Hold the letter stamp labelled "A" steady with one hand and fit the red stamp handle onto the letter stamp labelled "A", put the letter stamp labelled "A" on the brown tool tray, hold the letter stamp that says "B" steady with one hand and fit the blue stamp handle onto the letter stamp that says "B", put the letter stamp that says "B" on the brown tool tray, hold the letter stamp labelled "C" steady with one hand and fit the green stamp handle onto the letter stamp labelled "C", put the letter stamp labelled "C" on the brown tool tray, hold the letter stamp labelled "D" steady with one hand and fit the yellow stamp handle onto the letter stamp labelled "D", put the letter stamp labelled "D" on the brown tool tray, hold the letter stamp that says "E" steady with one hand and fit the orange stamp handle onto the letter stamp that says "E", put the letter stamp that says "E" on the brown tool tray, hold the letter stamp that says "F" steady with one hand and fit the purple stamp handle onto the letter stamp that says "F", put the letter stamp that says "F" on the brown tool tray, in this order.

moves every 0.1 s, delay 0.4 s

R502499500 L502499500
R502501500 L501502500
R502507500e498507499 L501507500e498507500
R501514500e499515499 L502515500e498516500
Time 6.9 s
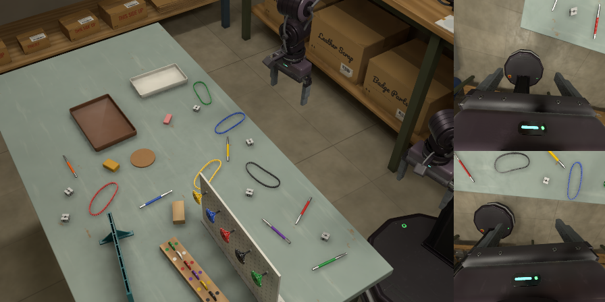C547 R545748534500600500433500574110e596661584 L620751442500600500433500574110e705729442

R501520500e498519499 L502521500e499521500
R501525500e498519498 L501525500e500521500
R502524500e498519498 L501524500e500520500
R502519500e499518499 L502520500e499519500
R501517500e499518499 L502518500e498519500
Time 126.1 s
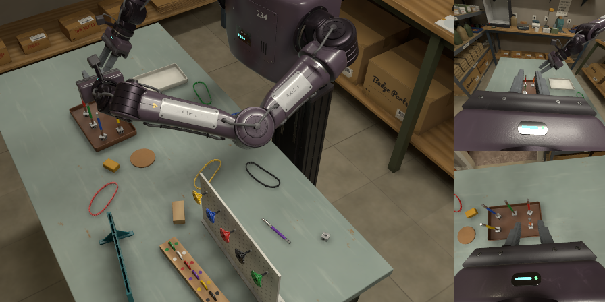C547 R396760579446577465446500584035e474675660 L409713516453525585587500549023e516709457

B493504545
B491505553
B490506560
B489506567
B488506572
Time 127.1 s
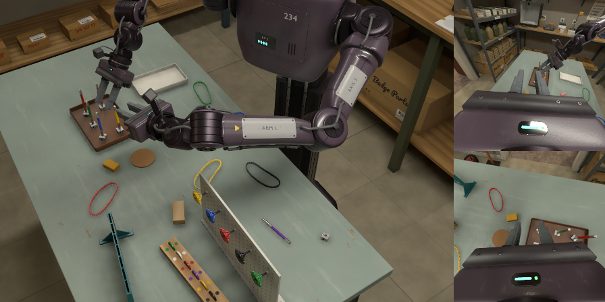C547 R406760531461577449421500561035e453675636 L440713476427525564566500575023e557709456

B488507570
B489506564
B491505558
B492505550
B493504542
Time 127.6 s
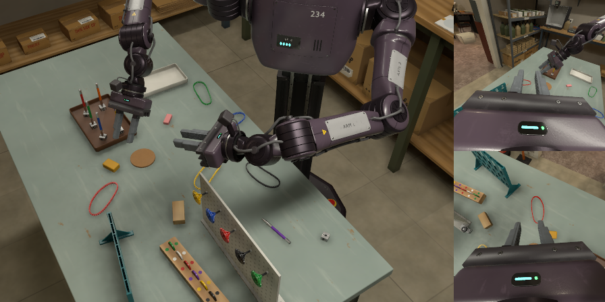C547 R428760494477577440406500535035e442675609 L476713452412525540541500591023e594709467

B495503532
B497502522
B498501511
hold
hold
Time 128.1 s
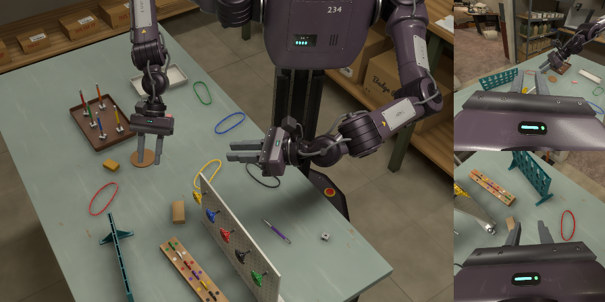C547 R449760473490577436401500515035e439675585 L505713441405525521521500598023e620709483

R509502505502498502488 L507506502501497498512 B500500500
R520505510506496504500 L515515502502492496500
R534510513510494506500 L524526501502487494500
R545515513514491508500 L531535502503483492500
R549517508516490508500 L534540502505480491500
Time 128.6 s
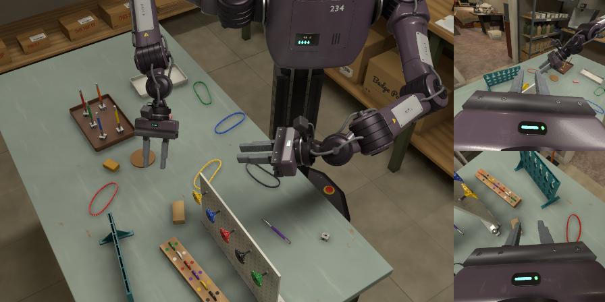C547 R451761472491577437401499513035e439675583 L508713441405526518519500598023e622709485

R549517503516489508500 L534541501505480490500
R548516499516489508500 L534541502504481490500
R546515494516489507500 L534540503504481491500
R547514491516489506500e523527406 L535540503504481491500
R551515487516489505500e537516408 L538542503505479490500
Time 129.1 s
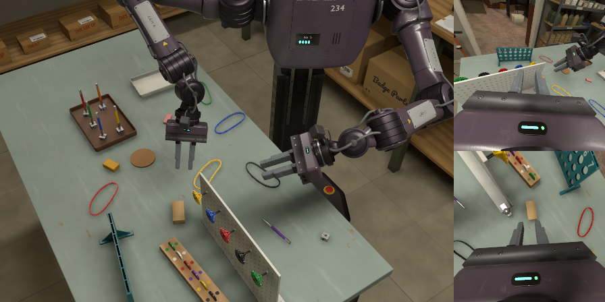C547 R475769477489589457402484492023e432681557 L525734441410541489484492598032e641726497

R553515482517488505500e549501412 L540545504505478489500
R553516478518487504500e560489421 L542548505505477488500
R553515473517487503500e566482433 L545550505505476487500
R552514469517487502500e574479444 L543548504505477488500e512506519
R551514465516487501500e581480455 L539546504505479490500e508504515
